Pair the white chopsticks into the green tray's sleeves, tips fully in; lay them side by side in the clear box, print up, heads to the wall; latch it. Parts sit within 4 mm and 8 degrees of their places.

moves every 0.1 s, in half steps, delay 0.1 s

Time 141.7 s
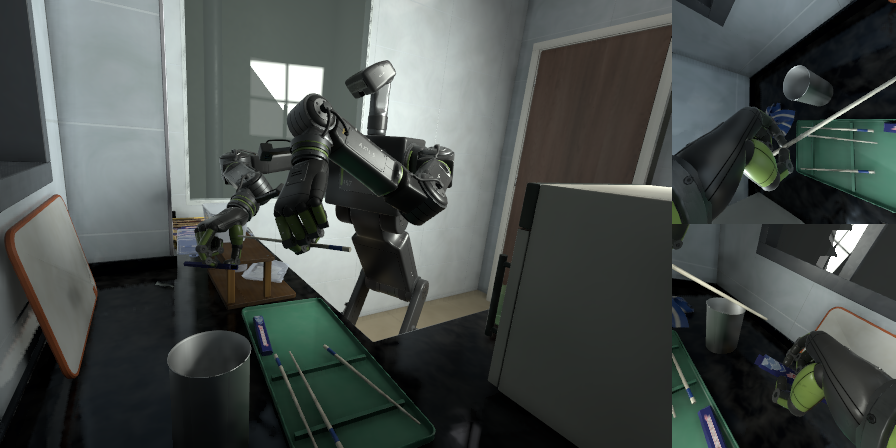C514 R448564405506590457444468423008t517530607i518562608m506545562r489542556l478541551e426523514 L494541377537593502541482590000t517463606i519447608m507455563r490457556l478458551e549525427

hold
L502500502500500500500
hold
hold
hold
R512498519e496492502 L511512513503494488500
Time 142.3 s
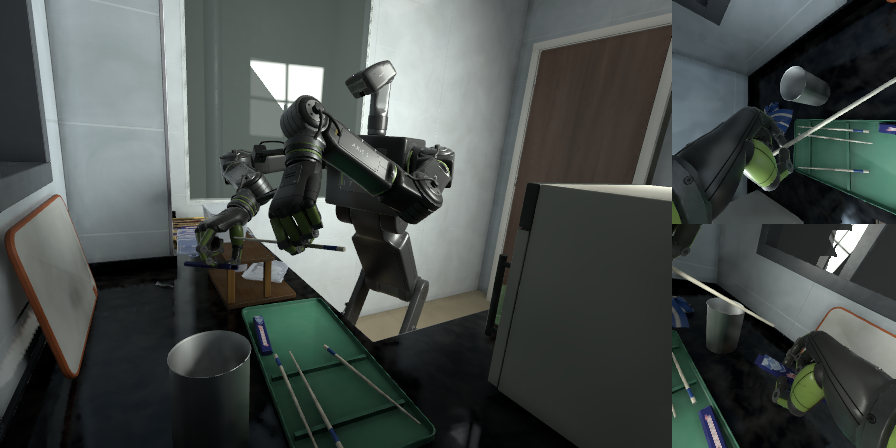C514 R448564405506590457444468423008t517530607i518562608m506545562r489542556l478541551e426523514 L492542378537593502540482590000t517463606i519447608m507455563r490457556l478458551e547525428

R521498532e491496511 L523526524507490475500
R517496524 L525530528509490473500
L523526524507490475500
L516516514504494483500
L509508509503498492500
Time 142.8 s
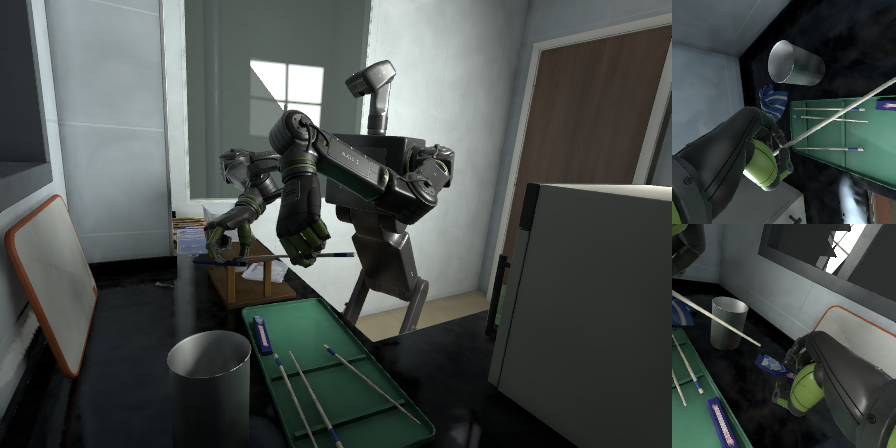C514 R451564409506590457444467424008t517530607i518562608m506545562r489542556l478541551e425522516 L497548383553584511528470591000t517463606i519447608m507455563r490457556l478458551e544526429

hold
L502498504500500498500
hold
hold
hold
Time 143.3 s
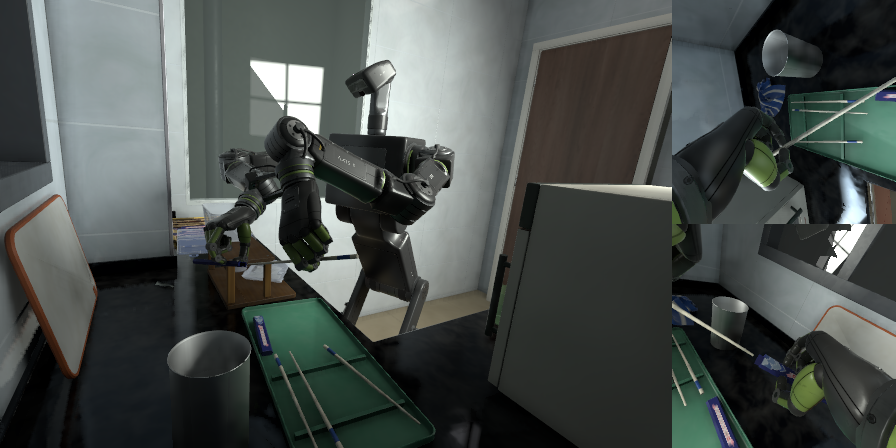C514 R451564409506590457444468423008t517530607i518562608m506545562r489542556l478541551e425522516 L499550384557581513526467591000t517463606i519447608m507455563r490457556l478458551e543526430

hold
hold
L502498502e502492498
hold
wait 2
L497498508498498500500e498490498
